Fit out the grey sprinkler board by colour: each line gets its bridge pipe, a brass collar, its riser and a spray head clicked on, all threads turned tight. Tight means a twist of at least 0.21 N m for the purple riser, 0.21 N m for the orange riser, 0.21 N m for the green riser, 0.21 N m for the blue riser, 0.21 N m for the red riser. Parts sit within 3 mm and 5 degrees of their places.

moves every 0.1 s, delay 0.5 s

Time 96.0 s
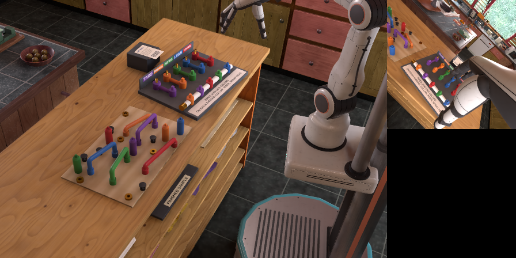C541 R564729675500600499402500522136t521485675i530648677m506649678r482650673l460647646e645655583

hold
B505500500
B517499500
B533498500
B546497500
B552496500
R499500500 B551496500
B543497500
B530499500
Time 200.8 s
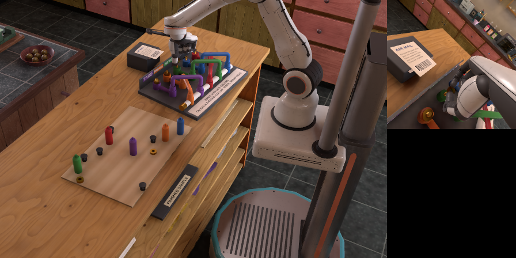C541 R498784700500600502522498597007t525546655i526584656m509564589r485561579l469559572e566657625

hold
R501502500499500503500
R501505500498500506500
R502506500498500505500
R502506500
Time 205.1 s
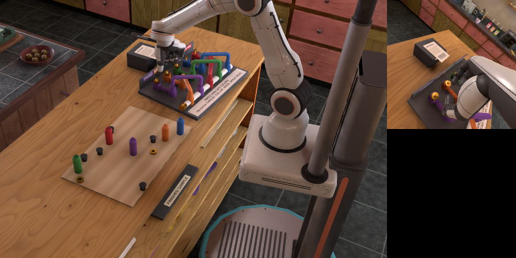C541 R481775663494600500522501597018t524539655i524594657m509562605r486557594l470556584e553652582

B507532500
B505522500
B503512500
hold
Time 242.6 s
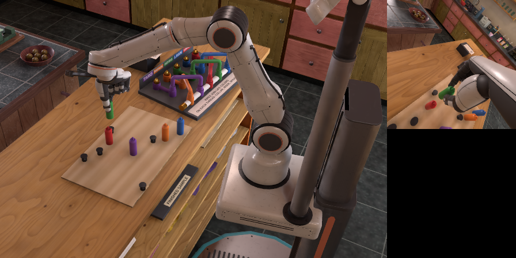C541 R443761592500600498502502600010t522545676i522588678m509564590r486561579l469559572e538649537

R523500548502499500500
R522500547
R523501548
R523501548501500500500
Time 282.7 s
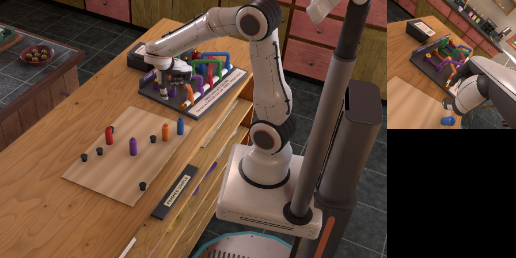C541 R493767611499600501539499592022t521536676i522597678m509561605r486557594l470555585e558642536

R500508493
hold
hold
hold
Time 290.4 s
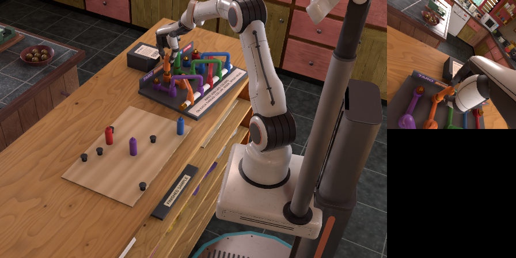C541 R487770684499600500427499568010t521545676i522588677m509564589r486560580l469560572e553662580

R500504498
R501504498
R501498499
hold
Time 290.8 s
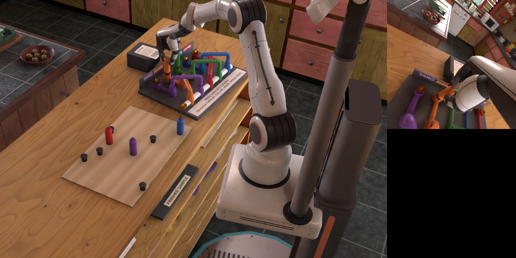C541 R487773684499600500427499568010t521545676i522588677m509564589r486560580l469560572e553663581

hold
hold
hold
hold
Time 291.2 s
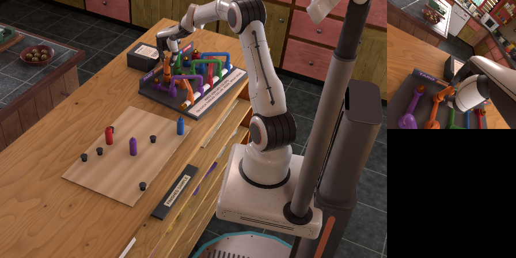C541 R486774684499600500427499568010t521545676i522588677m509564589r486560580l469560572e553663581

R501499498t501505499i501495499m500500501r500500501l500500501
Rt500497500i500503500m500500503r500499503l500499502
Rt499495500i501504500m500499504l501499503
Rt493497500i506502500m500499504r500499503l501499503
Rt486502500i513498500m500500503r500500503
Rt483507500i516493500m500500503r500500503l501500502
Rt487509500i512491500
Rt495509500i504492499m500500502r500500502l501500502
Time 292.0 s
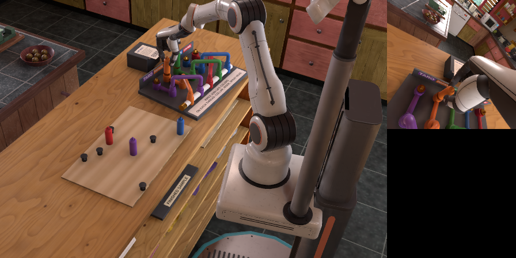C541 R487773684499600500427499568014t521542676i522591678m509564592r486559582l469559574e553663581

Rt503509499i497492498
Rt508510499i495491498m500500501
Rt508505500i495493499m500500501r500499501
Rt508504500i496494498
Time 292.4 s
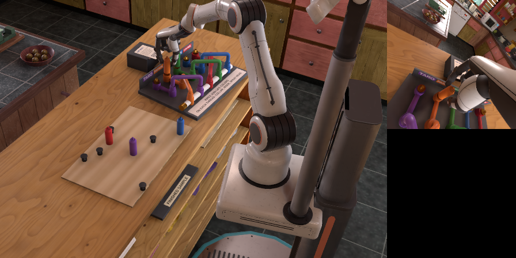C541 R487774684499600500427499568006t503547676i539585678m509563596r486559586l469558577e553663581

Rt508503499i495494497m500500501
R501499499t509503499i494495497l500500501
Rt511503498i493495497r500500501
Rt512504498i492494497m500500501
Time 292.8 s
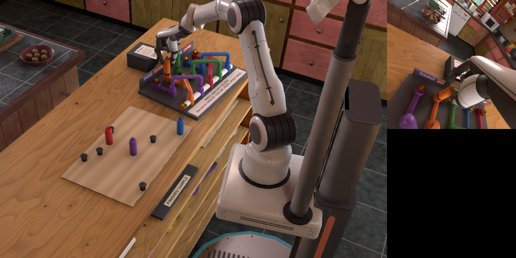C541 R486773684499600500427499568000t505553676i538582678m509563597r486559587l470558578e553663581

Rt512505498i493493497
Rt511507498i494492497
Rt510508498i496491498
Rt505499500i497500500
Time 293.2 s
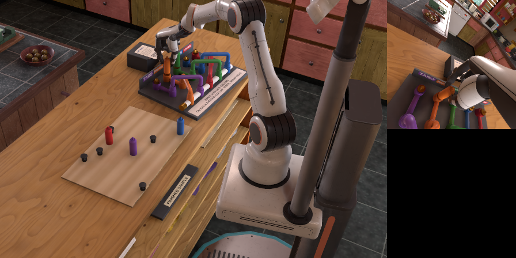C541 R486774684499600500426499568005t509549676i533586678m509563598r486558588l469558579e553663581

Rt502497500i498503500
Rt501496499i500504499
Rt497497499i504502499
Rt489500500i510499500
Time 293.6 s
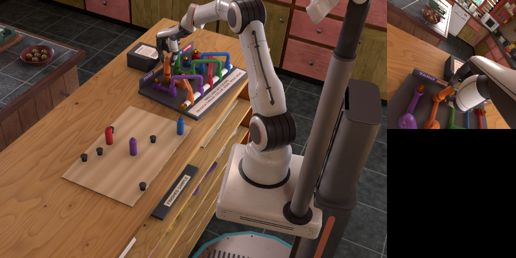C541 R487774684499600500426499568010t519545676i523588678m509563599r486558588l469558579e553663581

Rt483505500i515495500
Rt484509500i514492500
Rt492509500i508492500
Rt501509500i500491499
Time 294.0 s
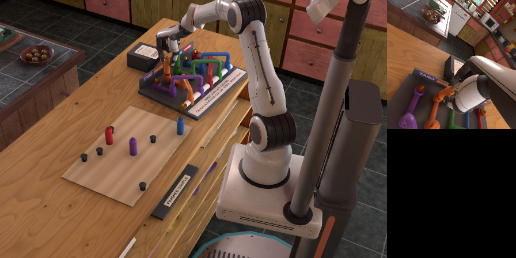C541 R487773684499600500427499568015t521541676i523592677m509563599r486558588l469558579e553663581

Rt506510499i495490498
Rt507509499i494491498
Rt507504500i495494498
Rt508503500
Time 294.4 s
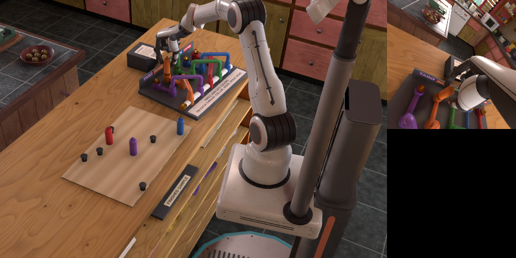C541 R487773684499600500426499568006t503547676i540586678m509563599r486558588l469558579e553663581

Rt510503499i495495497
Rt511503498i494495497
Rt511504498i492495497
Rt512505498i492494497
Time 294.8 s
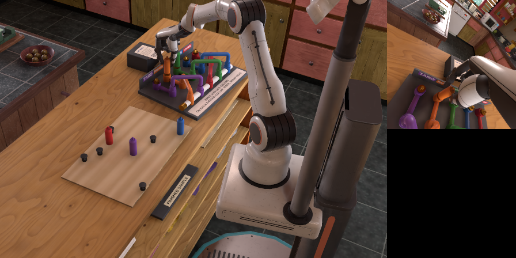C541 R486773684499600500426499568000t505553676i537582678m509563599r486558588l469558579e553663581

Rt512506498i493493497
Rt510507498i494492498
Rt508508498
Rt503498500i498501500
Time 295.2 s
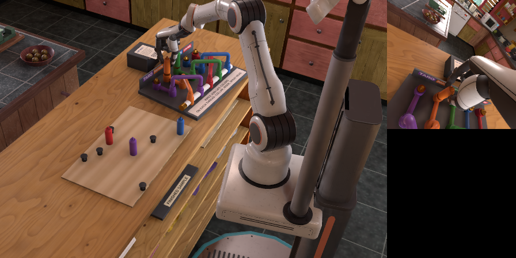C541 R486774684499600500426499568005t510548676i533586678m509563599r486558588l469558579e553663581

Rt501495499i500504499
Rt498496499i502503499
Rt492499500i508501500
Rt486504500i514497500
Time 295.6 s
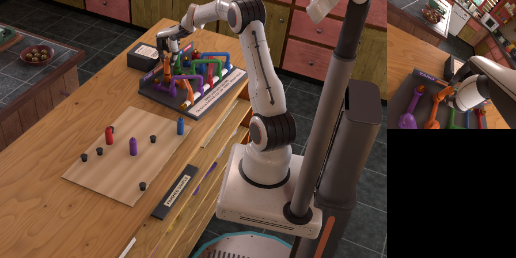C541 R487774684499600500426499568010t520545676i522589678m509563599r486558588l469558579e553663581

Rt484508500i516493500
Rt489509500i511491500
Rt497509500i503491499
Rt504509499i496491498
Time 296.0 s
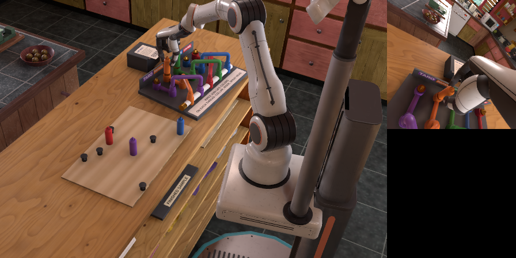C541 R487773684499600500427499568016t518541676i525592677m509563599r486558588l469558579e553663581

Rt507509499i494491498
Rt507505500i495493499
Rt508504500i496494498
Rt509503499i495495497
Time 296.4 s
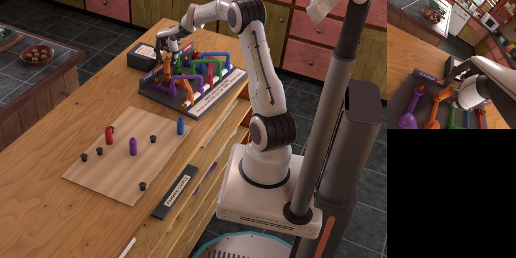C541 R487773684499600500426499568002t503550676i541582678m509563599r486558588l469558579e553663581

Rt510503499i494495497
Rt511503498i492495497
Rt512504498i492494497
Rt511506498i492493497
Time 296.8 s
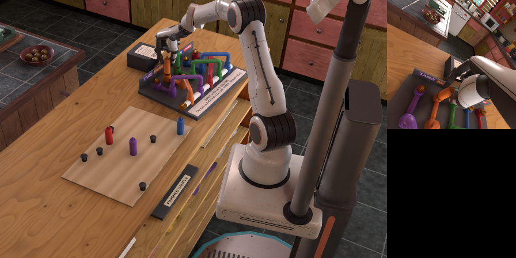C541 R486773684499600500426499568000t506552676i538582678m509563599r486558588l469558579e553663581

Rt511507498i494492498
hold
Rt504499500i498500500
Rt502496499i499503499
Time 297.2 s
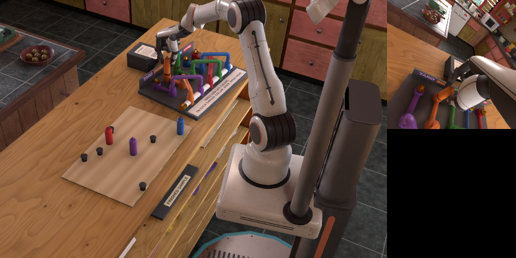C541 R486774684499600500426499568007t513547676i530587678m509563599r486558588l469558579e553663581

Rt501496499i500504499
Rt495497500i504502500
Rt488501500i512498500
Rt483507500i516494500
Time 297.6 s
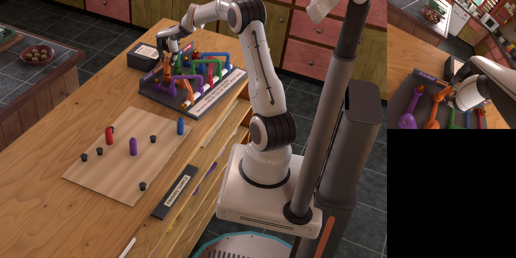C541 R487774684499600500427499568010t520544676i523589678m509563599r486558588l469558579e553663581

Rt485509500i513492500
Rt494509500i506492500
Rt502509500i498491499
Rt507510499i495490498
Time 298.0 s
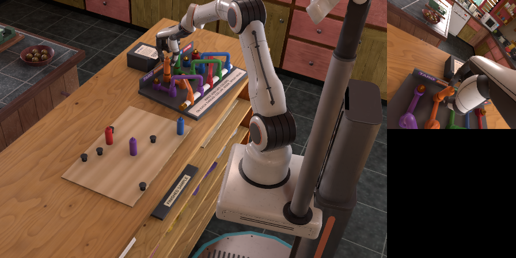C541 R487773684499600500427499568016t515541676i528592678m509563599r486558588l469558579e553663581

Rt508506500i495493498
Ri496494498
Rt508503499i495494497
Rt509503499i494495497
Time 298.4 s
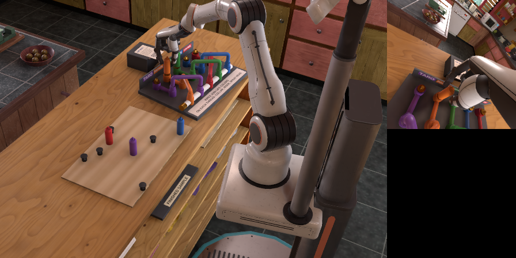C541 R487774684499600500427499568000t503551676i540582678m509563599r486558588l469558579e553663581

Rt511502498i493495497
R501499499t512503498i493495497
Rt512505498i493494497
Rt511507498i493493497
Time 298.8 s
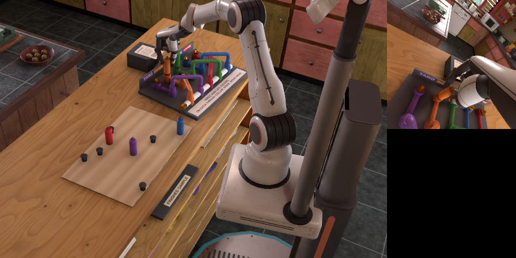C541 R486773684499600500426499568000t506552676i537583678m509563599r486558588l469558579e553663581

Rt509508498i494492498
Rt505499500i496500500
Rt503497500i499502500
Rt501496499i500504499
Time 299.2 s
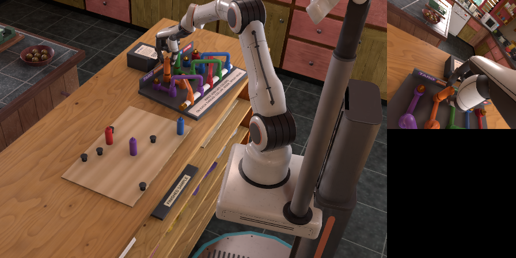C541 R486774684499600500426499568008t515546676i529587678m509563599r486558588l469558579e553663581

Rt498497499i503503499
Rt491500500i509500500
Rt484505500i514495500
Rt483509500i515492500
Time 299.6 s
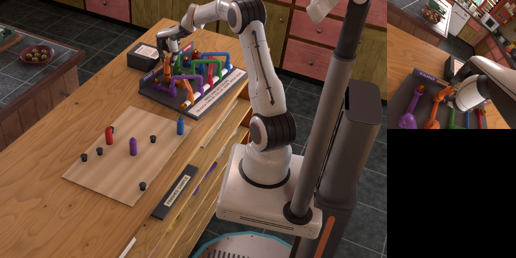C541 R487774684499600500427499568012t521543676i522590678m509563599r486558588l469558579e553663581

Rt490509500i509492500
Rt499509500i502492500
Rt506509499i496491498
Rt507509499i494491498
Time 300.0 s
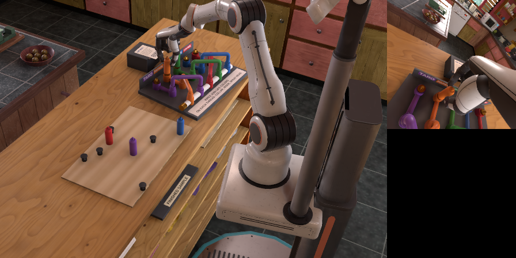C541 R486774684499600500426499568014t512542676i532590678m509563599r486558588l469558579e553663581

Rt507504500i495494498
Rt508503500
Rt509503499i495495497
Rt511503498i494495497
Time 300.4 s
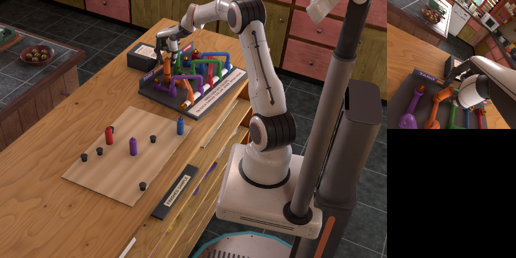C541 R486774684499600500427499568000t504553676i540581678m509563599r486558588l469558579e553663581

Rt511503498i492495497
Rt512504498i492494497
Rt512506498i493493497
Rt511507498i494492498
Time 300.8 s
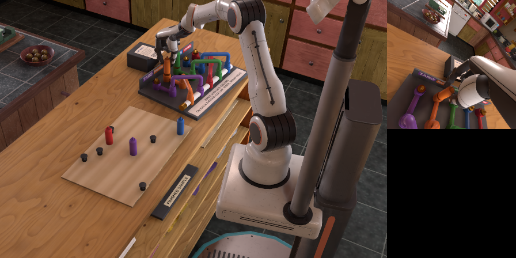C541 R486774684499600500426499568001t506551676i536583678m509563599r486558588l469558579e553663581

Rt509508498
Rt504499500i498501500
Rt502496500i500504500
Rt500496499i501504499
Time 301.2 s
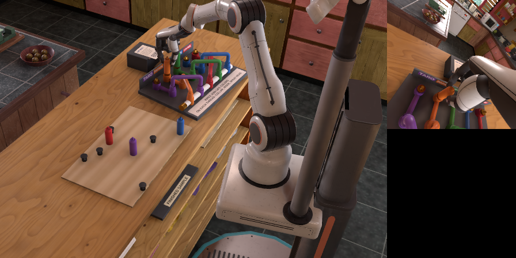C541 R486774684499600500426499568009t515545676i526588678m509563599r486558588l469558579e553663581

Rt494498500i506502500
Rt486503500i512498500
Rt483507500i516493500
Rt487509500i512491500
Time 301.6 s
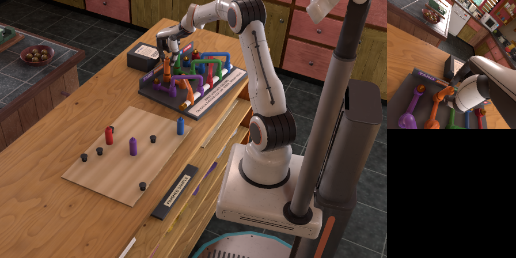C541 R487774684499600500427499568013t521543676i522590678m509563599r486558588l469558579e553663581

Rt496509500i505491499
Rt503509499i497491498
Rt507510499i494491498
Rt508505500
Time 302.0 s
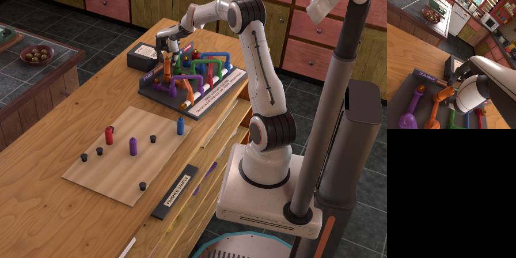C541 R486774684499600500426499568011t508544676i535589678m509563599r486558588l469558579e553663581

Ri496494498
Rt509504499i496495497
Rt509503498i494495497
Rt511503498i493495497
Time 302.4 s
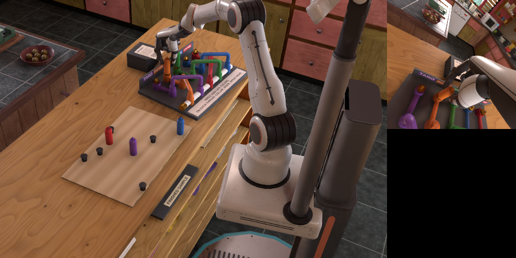C541 R486774684499600500427499568000t504553676i538581677m509563599r486558588l469558579e553663581

Rt511504498i492495497
Rt512506498i493494497
Rt511507498i493493498
Rt510508498
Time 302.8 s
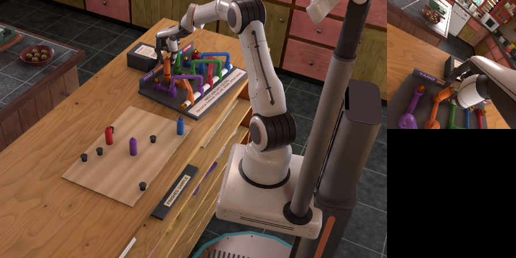C541 R486774684499600500426499568002t508550676i535584678m509563599r486558588l469558579e553663581

Rt505499500i497500500
Rt503497500i499503500
Rt501496500i499504500
Rt496497499i503502499
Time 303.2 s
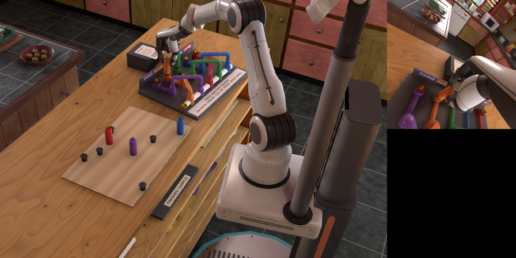C541 R487774684499600500426499568009t517545676i525588678m509563599r486558588l469558579e553663581

Rt489500500i510499500
Rt484506500i516495500
Rt485509500i515492500
Rt492509499i508492499
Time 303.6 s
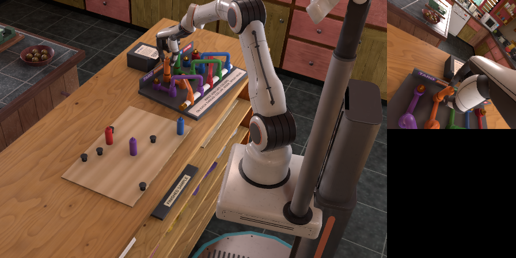C541 R486774684499600500427499568014t521542676i522591678m509563599r486558588l469558579e553663581

Rt500509500i500491499
Rt506509499i495491498
Rt507508499i494491498
Rt507504499i495494498
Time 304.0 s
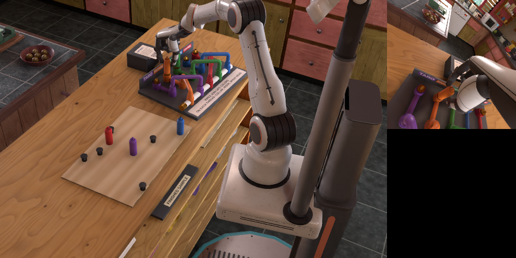C541 R486774684499600500426499568008t505546676i538587678m509563599r486558588l469558579e553663581

Rt508504500i495495498
Rt510503500i495495498
Rt511503499i494495498
Rt512504498i493495497
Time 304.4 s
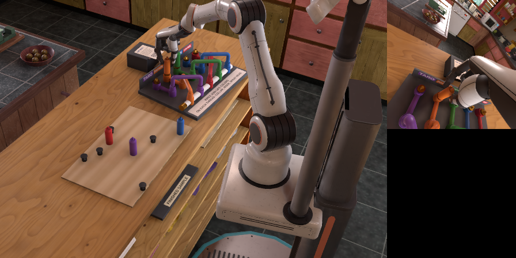C541 R486774684499600500427499568000t504553676i539581677m509563599r486558588l469558579e553663581

Rt512505498i492494497
Rt512507498i493493497
R501499498t510508497i494492497
Rt508509497
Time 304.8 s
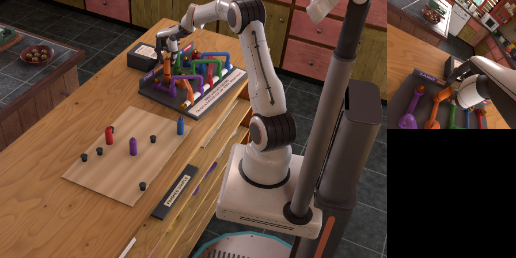C541 R486774684499600500426499568004t508549676i534585678m509563599r486558588l469558579e553663581

Rt503498500i498502500
Rt502495500i500504500
Rt499496500i502504500
Rt492499500i508501500
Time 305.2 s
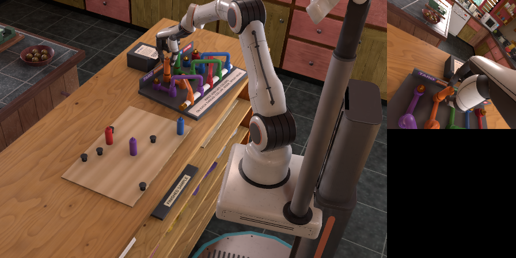C541 R487774684499600500427499568010t519545676i524588678m509563599r486558588l469558579e553663581

Rt485504500i514497500
Rt483508500i515492500
Rt489509499i511491499
Rt498509499i503491499
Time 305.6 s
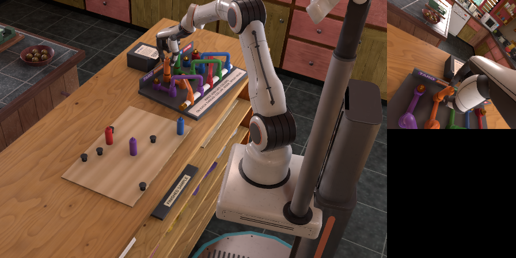C541 R487774684499600500427499568014t521542676i522591678m509563599r486558588l469558579e553663581

Rt505509499i497491498
Rt507509499i494491498
Rt507505500i495494498
Rt507504500i495494498
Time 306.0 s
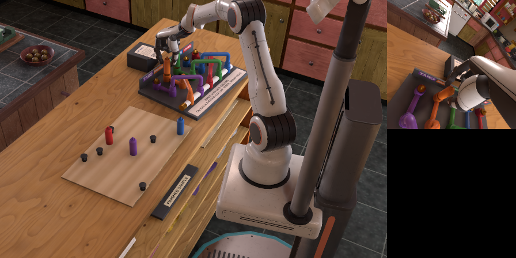C541 R487774684499600500426499568005t503548676i540585678m509563599r486558588l469558579e553663581

Rt509503500i495495498
Rt510503499i494495498
Rt512503498i493495497
Rt512504498i492494497
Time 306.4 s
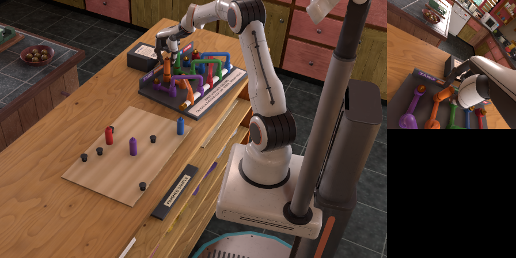C541 R486774684499600500427499568000t505552676i538581678m509563599r486558588l469558579e553663581

Rt512506498i493493497
Rt511507498i494492498
Ri496492498
Rt504499499i497500499
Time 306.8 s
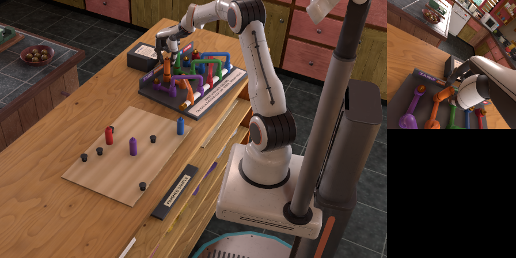C541 R486774684499600500426499568004t508549676i534585678m509563599r486558588l469558579e553663581

Rt502496499i499503499
Rt500496500i500504500
Rt495498500i505502500
Rt488502500i512498500
